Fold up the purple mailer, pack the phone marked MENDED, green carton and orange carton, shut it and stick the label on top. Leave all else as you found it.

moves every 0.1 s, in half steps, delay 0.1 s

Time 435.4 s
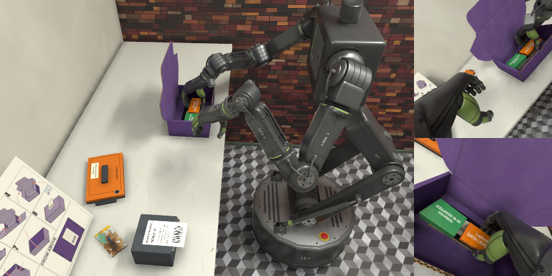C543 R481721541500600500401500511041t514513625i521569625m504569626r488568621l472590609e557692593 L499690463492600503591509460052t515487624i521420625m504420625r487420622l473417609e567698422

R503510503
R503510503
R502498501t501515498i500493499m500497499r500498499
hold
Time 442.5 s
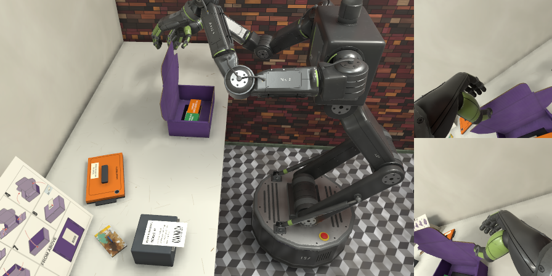C543 R465674586479542412403500523037t515520624i521573625m504573625r488574621l473575609e565691609 L462645530479598502597521490041t515481624i521425625m504425625r487424622l473422609e524650474

Le516538553
L503500497e515530547
Le510516529
L503498497500500500500
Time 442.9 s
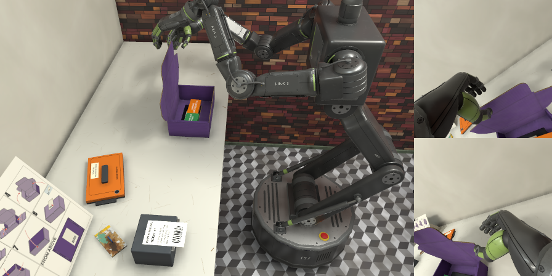C543 R465674586479542412403500523037t515520624i521573625m504573625r488574621l473575609e565691609 L462645530479598502597521490041t515481624i521425625m504425625r487424622l473422609e526656482

hold
hold
L501498498
L501504498
L500514497e496502486
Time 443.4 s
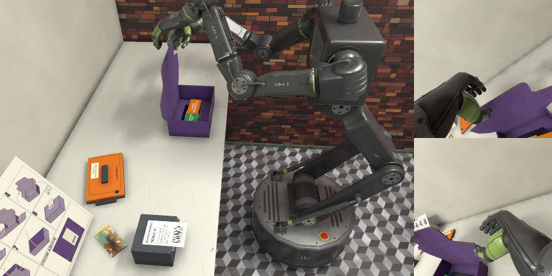C543 R465674586479542412403500523037t515520624i521573625m504573625r488574621l473575609e565691609 L462645530479598502597521490041t515481624i521425625m504425625r487424622l473422609e527656483

L495528496500500497500e493500471
L492542494501502496500e493504465
L491544492501502496500e494504464
L492538494e495502472
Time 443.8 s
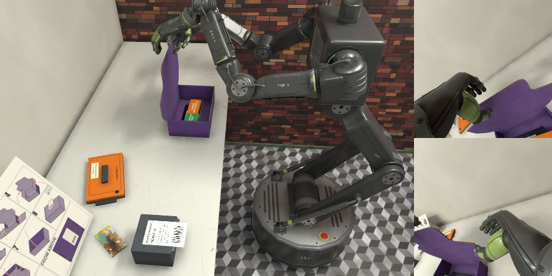C543 R465674586479542412403500523037t515520624i521573625m504573625r488574621l473575609e565691609 L460653530481598502598519490041t515481624i521425625m504425625r487424622l473422609e525658476

L498522496501502498500e495498481
hold
L503498497500500500500
hold
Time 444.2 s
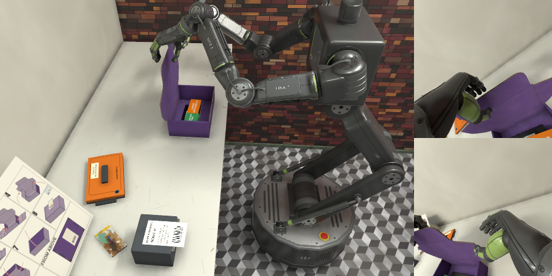C543 R465674586479542412403500523037t515520624i521573625m504573625r488574621l473575609e565691609 L460657530483598502598518489041t515481624i521425625m504425625r487424622l473422609e525658473

hold
Lt500496500i500505500m500505500r500506500l500505500
hold
Lt500496500i500505500m500505500r500506500l500505500
Lt500496500i500505500m500505500r500506500l500505500
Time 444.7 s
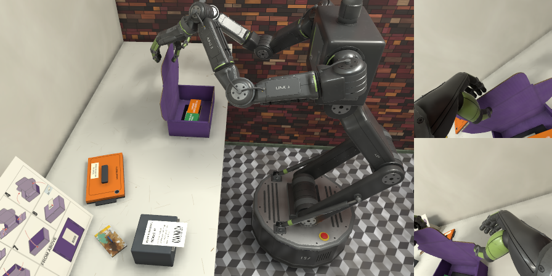C543 R465674586479542412403500523037t515520624i521573625m504573625r488574621l473575609e565691609 L459657529483598502598517489034t515478624i521429625m504429625r487430622l473426609e525658473

Li500505500m500505500r500506500l500505500
Lt500497500i500505500m500505500r500506500l500505500
Lt500496500i500505500m500505500r500506499l500505500
Lt500496500i500505500m500505500r500506499l500505500
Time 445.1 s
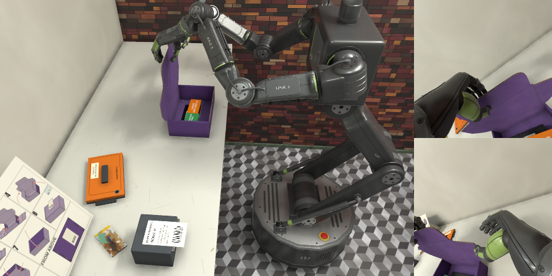C543 R465674586479542412403500523037t515520624i521573625m504573625r488574621l473575609e565691609 L460657529483598502598517489026t515475624i521434625m504434626r487436622l473431609e525658473

Lt500496500i500505500m500505500r500506500l500505500
Lt500496500i500506500m500506500r500505500l500505500
Lt500496500i500506500m500505500r500505500l500505500
Lt500496500i500506500m500506500r500506500l500505500
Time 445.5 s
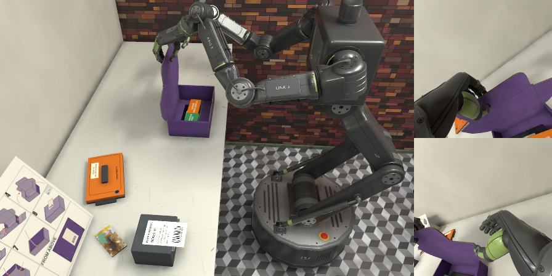C543 R465674586479542412403500523037t515520624i521573625m504573625r488574621l473575609e565691609 L460657529483598502598517489015t515471624i521440626m504440626r487443622l473437609e525658473

Lt500495500i500506500m500506500r500505500l500505500
Lt500495500i500506500m500506500l500505500
Lt500495500l500505500
Lt500499500i500502499m500501499r500502500l500505500
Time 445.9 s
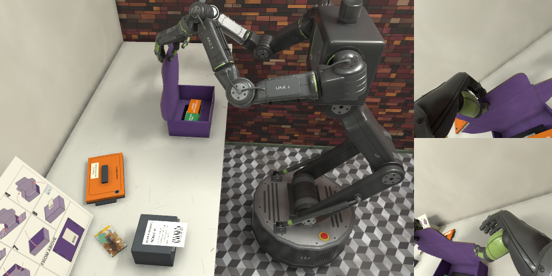C543 R465674586479542412403500523037t515520624i521573625m504573625r488574621l473575609e565691609 L460657529483598502598517489002t515465624i521448626m504448626r487448622l473444609e525658473

Lt500491497i499506497m500502498r501502499l500506500
Lt502480492i499511495m500505497r501503499
Lt503471487i499513494m500507497r501504498
Li499511494m500505497r500503499
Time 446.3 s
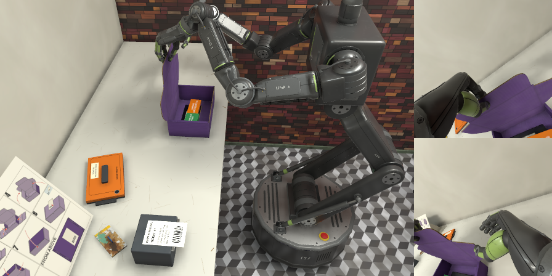C543 R465674586479542412403500523037t515520624i521573625m504573625r488574621l473575609e565691609 L460657529483598502598517489000t515465624i521452625m504450624r488450621l472449610e525658473

Lt503470487i498512495m500506498
Ll500502499
Li496513494m501507497r501503499l501502499
hold
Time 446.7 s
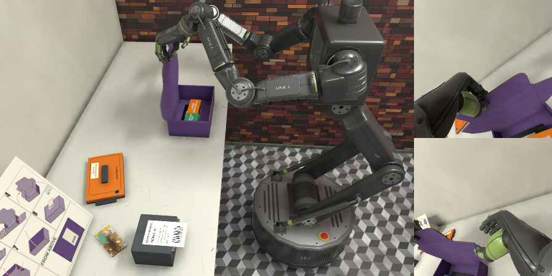C543 R465674586479542412403500523037t515520624i521573625m504573625r488574621l473575609e565691609 L459657529483599502598517489000t516464624i527452625m504451625r487451621l473450610e525657473

hold
hold
hold
L503496497
hold
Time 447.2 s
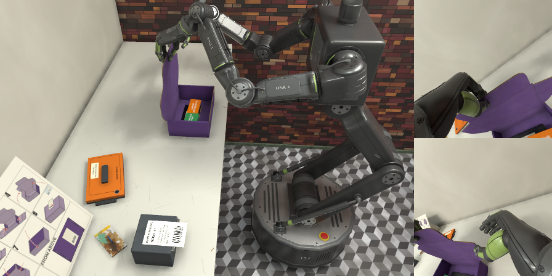C543 R465674586479542412403500523037t515520624i521573625m504573625r488574621l473575609e565691609 L460657529483598502598517489000t515464624i522451625m505451625r488450622l472450609e525658473

hold
L511496496503498513500e500508482
L519498495503498524500e502520460
L528502495506500531500e506534458
